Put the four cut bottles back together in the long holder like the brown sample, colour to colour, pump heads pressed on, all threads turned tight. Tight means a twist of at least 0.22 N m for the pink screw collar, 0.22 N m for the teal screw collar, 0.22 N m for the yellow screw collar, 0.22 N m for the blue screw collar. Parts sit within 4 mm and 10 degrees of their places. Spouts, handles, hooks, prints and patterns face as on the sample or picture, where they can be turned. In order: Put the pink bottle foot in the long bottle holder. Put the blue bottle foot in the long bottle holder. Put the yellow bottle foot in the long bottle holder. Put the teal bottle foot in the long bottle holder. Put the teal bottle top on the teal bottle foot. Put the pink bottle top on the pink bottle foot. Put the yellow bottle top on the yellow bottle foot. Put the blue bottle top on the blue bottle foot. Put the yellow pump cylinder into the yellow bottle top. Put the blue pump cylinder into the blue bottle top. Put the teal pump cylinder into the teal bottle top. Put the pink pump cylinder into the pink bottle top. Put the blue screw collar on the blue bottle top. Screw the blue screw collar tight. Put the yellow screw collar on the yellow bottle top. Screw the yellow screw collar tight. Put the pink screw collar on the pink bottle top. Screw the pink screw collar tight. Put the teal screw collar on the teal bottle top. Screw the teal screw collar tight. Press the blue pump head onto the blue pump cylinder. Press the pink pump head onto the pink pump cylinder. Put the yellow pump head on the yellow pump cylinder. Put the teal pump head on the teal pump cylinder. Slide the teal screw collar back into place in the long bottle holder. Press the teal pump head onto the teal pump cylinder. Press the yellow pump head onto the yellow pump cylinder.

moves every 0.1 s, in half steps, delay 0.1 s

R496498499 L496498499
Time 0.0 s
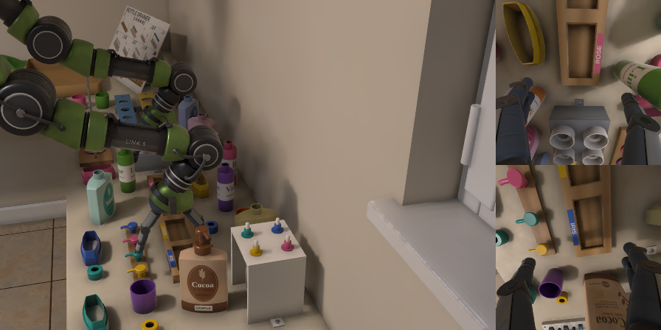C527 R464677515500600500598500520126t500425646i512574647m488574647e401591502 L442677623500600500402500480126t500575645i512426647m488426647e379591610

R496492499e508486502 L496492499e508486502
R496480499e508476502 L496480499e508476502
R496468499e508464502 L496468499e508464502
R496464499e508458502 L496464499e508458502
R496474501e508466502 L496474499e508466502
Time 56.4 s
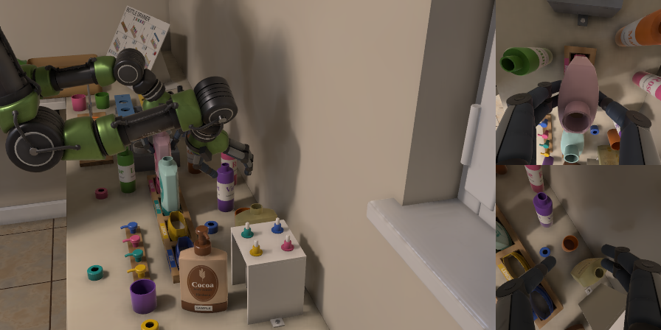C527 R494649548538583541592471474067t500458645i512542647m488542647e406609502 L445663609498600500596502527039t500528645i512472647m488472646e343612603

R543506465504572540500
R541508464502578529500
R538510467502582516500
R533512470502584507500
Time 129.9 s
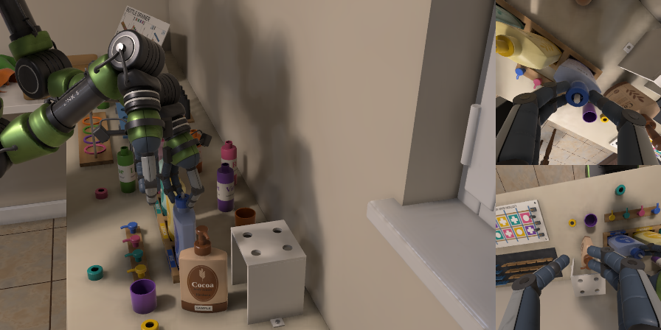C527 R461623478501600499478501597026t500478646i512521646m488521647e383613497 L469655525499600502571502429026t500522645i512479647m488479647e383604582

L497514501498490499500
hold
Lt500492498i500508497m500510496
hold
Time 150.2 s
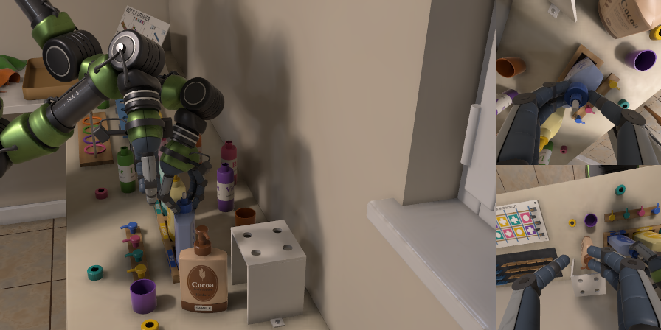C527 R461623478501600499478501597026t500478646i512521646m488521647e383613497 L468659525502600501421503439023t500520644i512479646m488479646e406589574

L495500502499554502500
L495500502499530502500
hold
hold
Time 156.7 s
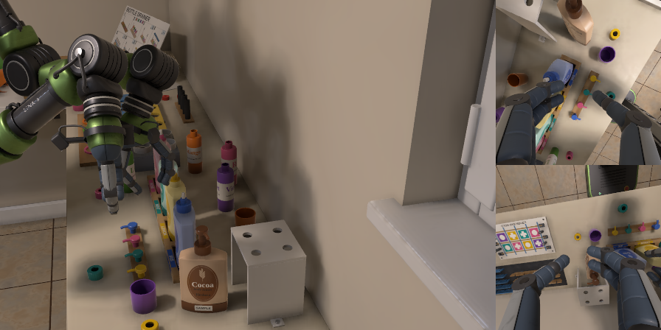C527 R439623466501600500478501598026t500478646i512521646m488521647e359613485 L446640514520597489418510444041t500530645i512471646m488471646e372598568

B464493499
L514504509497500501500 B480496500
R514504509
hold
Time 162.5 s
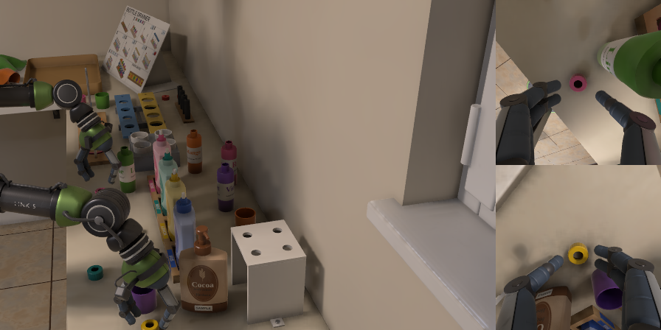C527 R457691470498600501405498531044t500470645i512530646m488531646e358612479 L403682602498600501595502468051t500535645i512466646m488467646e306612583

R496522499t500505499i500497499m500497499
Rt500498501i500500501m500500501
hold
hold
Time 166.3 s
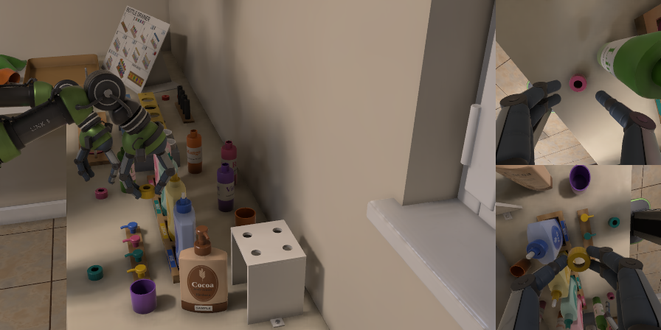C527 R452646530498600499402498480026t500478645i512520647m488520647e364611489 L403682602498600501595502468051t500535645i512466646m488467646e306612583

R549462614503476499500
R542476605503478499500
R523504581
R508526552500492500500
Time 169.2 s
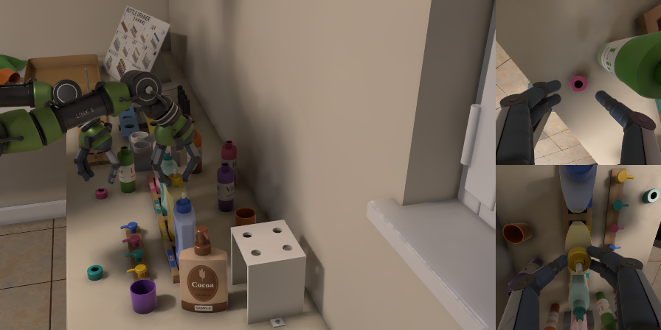C527 R461657554498600496406497465025t500478645i512520647m488520646e376606500 L403682602498600501595502468051t500535645i512466646m488467646e306612582

R499502497500578500500m500491498
R499502497500600500500
R499502497500616500500
R499502497498620499500
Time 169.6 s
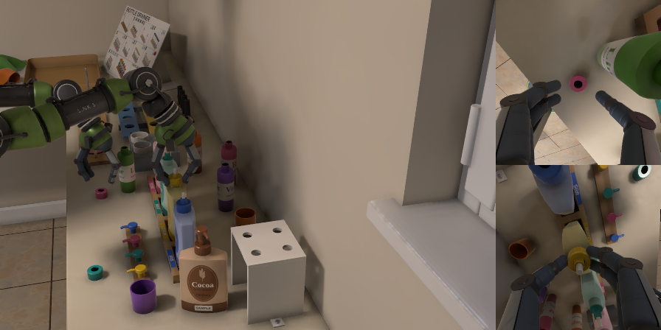C527 R461657554496600498400496509025t500478645i512520647m488520647e378604504 L403682602498600501595502468051t500535645i512466646m488467646e306612582

R499502497498622499500
R497502497498622499500
R497502497498622499500
R498502495497620501500
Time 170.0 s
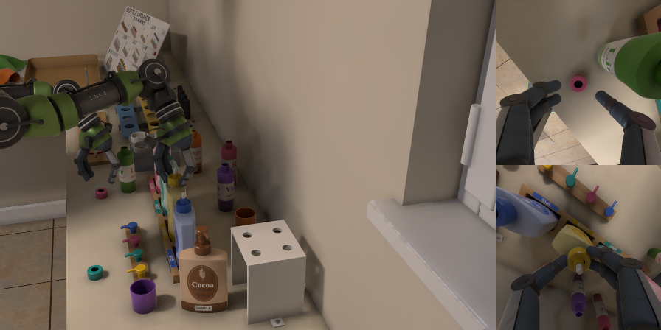C527 R461657554496600501424496565025t500478645i512520647m488520647e384601509 L403682602498600501595502468051t500535645i512466646m488467646e306612582

R500500496499604502500
R500500496499584502500
R498502495497552501500
hold
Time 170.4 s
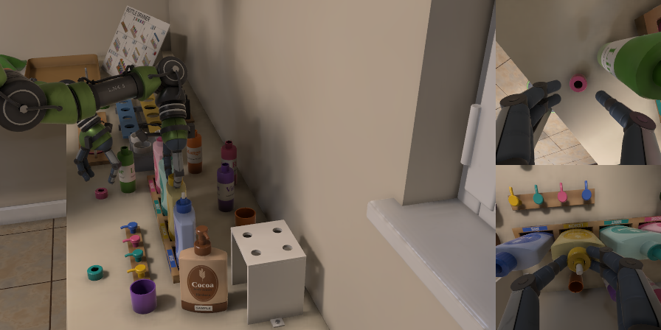C527 R461657554497600503481496598025t500478645i512520647m488520647e393594515 L403683602498600501595502468051t500535645i512466646m488467646e306612582

R497502497
R497500497500502500500
hold
hold
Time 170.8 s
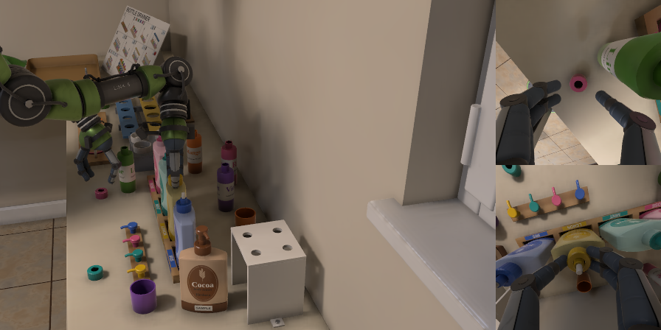C527 R461657554497600502487497599025t500478645i512520647m488520647e393593516 L403682602498600501595502468051t500535645i512466646m488467646e305612582

hold
Rt500508498i500493498m500493498
Rt500503499i500498499m500498499
Rt500499500i500501500m500501500
Rt500498500i500502500m500502500
Rt500497500i500503500m500503500
R499500497t500496500i500503500m500503500
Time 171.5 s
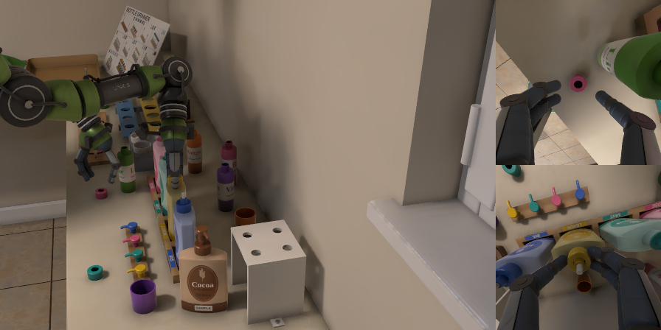C527 R461658553497600502487497599030t500476645i512523647m488523647e393593516 L403682602498600501595502468051t500535645i512466646m488467646e305612582

Rt500497500i500503500m500503500
Rt500499500i500503500m500503500
R498498499500498500500
R498496499500478500500
R498496499501454498500
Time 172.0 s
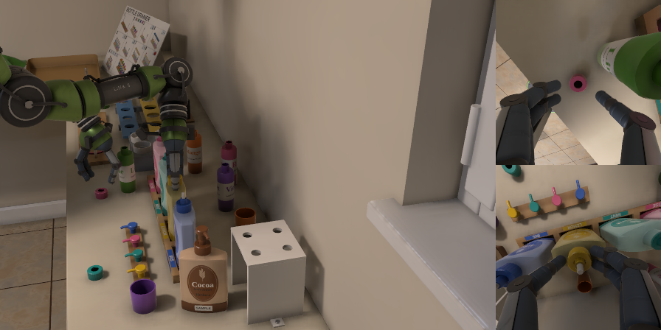C527 R461658553497600502487497599036t500473645i512526647m488526647e393593516 L403682602498600501595502468051t500535645i512466646m488467646e305612582

R498498499501420498500t500499501
R498498499501398498500
R498498499501382498500
R499498497501378498500
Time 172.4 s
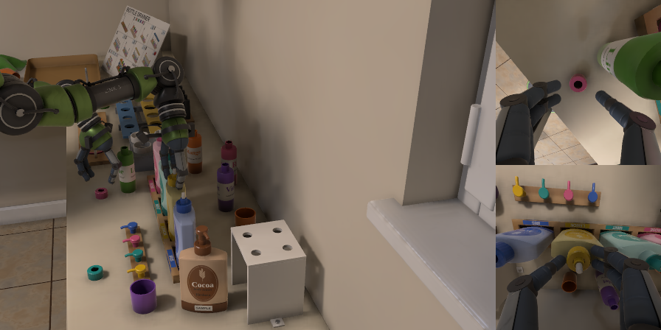C527 R461657554496600502451497587038t500472646i512526647m488527647e388597513 L403683602498600501595502468051t500535645i512466646m488467646e305612582

R499500497501376496500
R499498497501376496500
R499498497503376497500
R499498497503378499500
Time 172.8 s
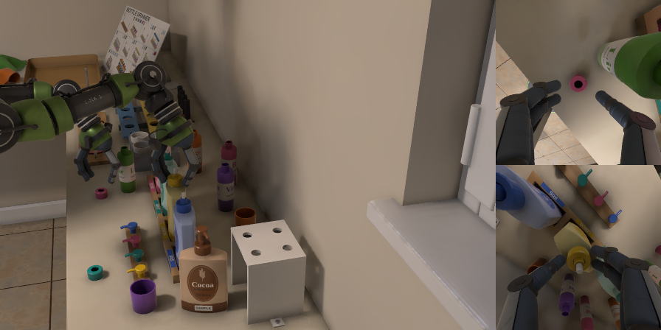C527 R461657554497600499403497523038t500472646i512526647m488527647e378605503 L403682602498600501595502468051t500535645i512466646m488467646e305612582

R499498497503394499500
R501498498503416497500
R501498498503448497500
hold
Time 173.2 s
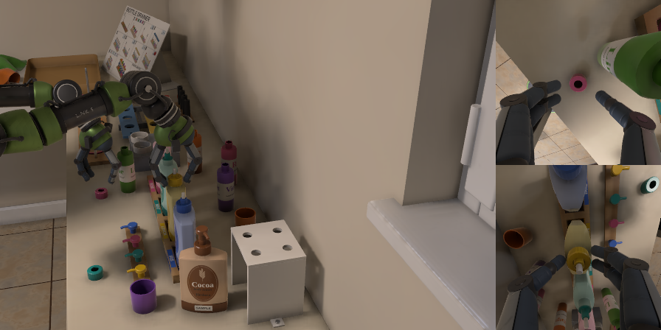C527 R461657554498600499407498464038t500472646i512526647m488527647e375607498 L403682602498600501595502468051t500535645i512466646m488467646e306612582

R496500499500492500500
hold
hold
hold
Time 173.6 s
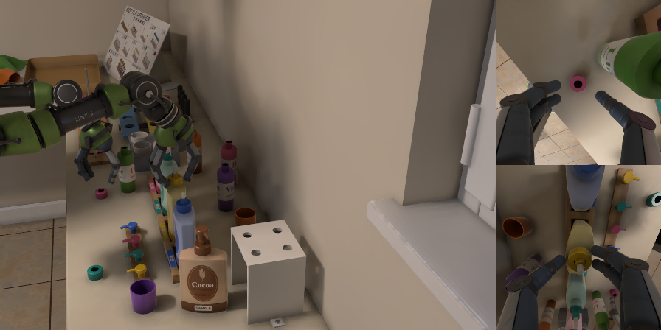C527 R461657554498600499409498458038t500472646i512526647m488527647e375607498 L403682602498600501595502468051t500535645i512466646m488467646e306612582

R499498497
hold
R500498496
hold
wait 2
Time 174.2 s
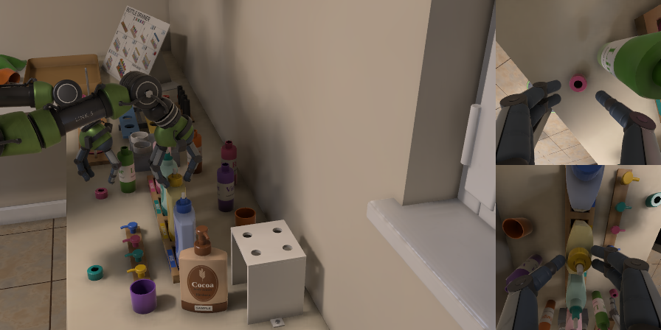C527 R461657553498600499409498458038t500472646i512526647m488527647e375607498 L403682602498600501595502468051t500535645i512466646m488467646e305612582

Rt500506500i500495500m500495500
Rm500494500
Rt500506500i500495500m500494500
Rt500507500i500495500m500494500
Rt500501499i500495500m500499499
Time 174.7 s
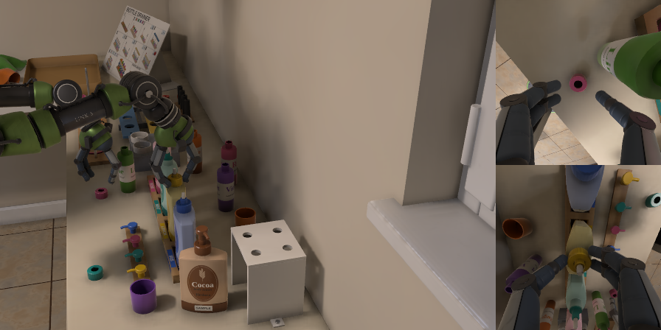C527 R461657553498600499409498458028t500477647i512521647m488522647e375607498 L403682602498600501595502468051t500535645i512466646m488467646e305612582

Rt500504499i500498500m500497499
Rt500508497i500496498m500493498
Rt500513495i500493497m500491497
Rt500510497i500494498m500492498
hold
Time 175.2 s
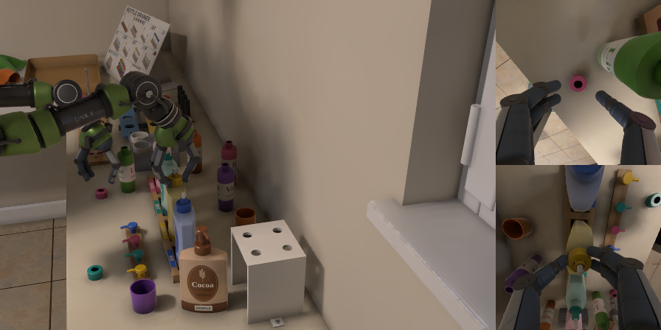C527 R461657553498600499409498458025t500479645i512521647m488522647e375607498 L403682602498600501595502468051t500535645i512466646m488467646e306612582

R496498499500504500500
R496498499500522500500
R496500500500546500500
R496500499500576500500
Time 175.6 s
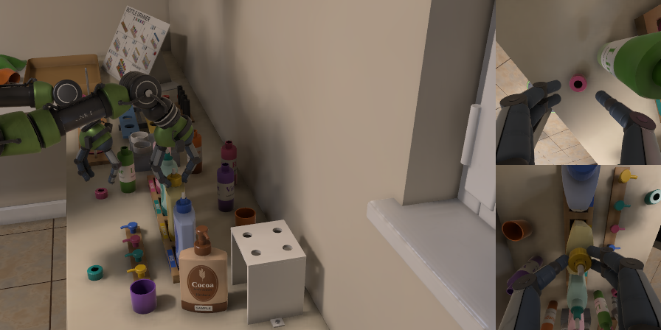C527 R461657553498600499405498468026t500479646i512521647m488522647e375607499 L403682602498600501595502468051t500535645i512466646m488467646e305612582

R498500499500598500500
R498500499500614500500
R500500500498620499500i500493498m500491497
R498500499498620499500t500511497i500492498m500490497
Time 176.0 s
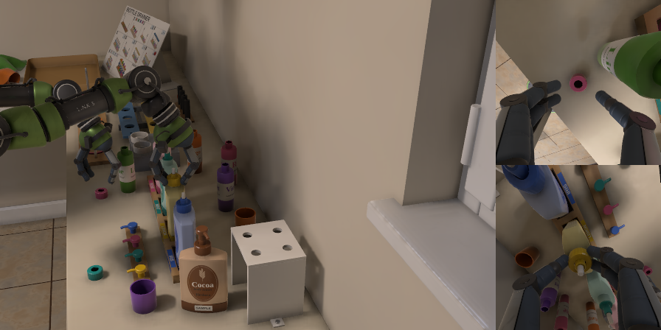C527 R461657553497600501402497520026t500479646i512521647m488522647e377606502 L403682602498600501595502468051t500535645i512466646m488467646e306612582

R498500499498620499500t500512496i500491497m500489497
R498500499498620499500
R498498499498618499500
R499498497498604499500
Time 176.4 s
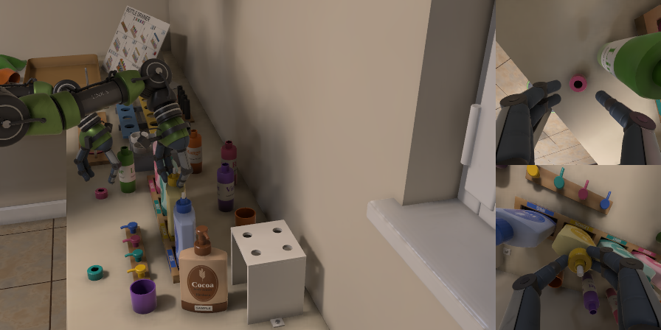C527 R461658553499600502446498584025t500479646i512520646m488522647e386599511 L403682602498600501595502468051t500535645i512466646m488467646e306612582

R499498497500582500500
R499498497500550500500t500511497i500493498m500490498
R498498499500524500500t500508498i500495499m500492498
hold
